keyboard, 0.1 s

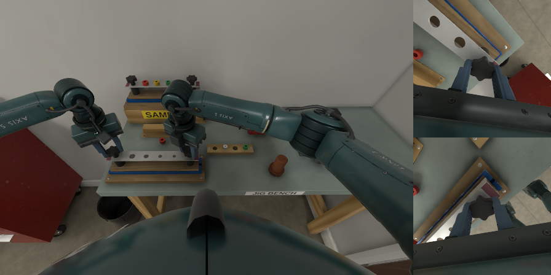R -57 441 329, 4 100 2, 85 -2 -53, 35. L -297 438 328, 0 100 1, -87 0 -50, 35. Base. Head 0 49. Camera 555, 0 75 66, 100 0 0

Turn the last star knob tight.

R> z14 L> z14
